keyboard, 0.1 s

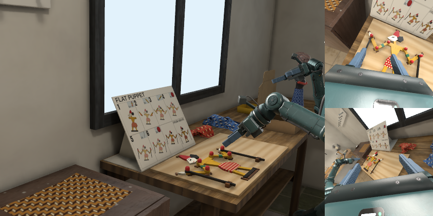R 585 195 1664, -90 29 -33, -20 40 89, 110. L 249 360 1151, -64 71 29, 41 -1 91, 70. Base. Camera 514, 1 22 98, 100 -4 0

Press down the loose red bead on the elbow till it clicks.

esc
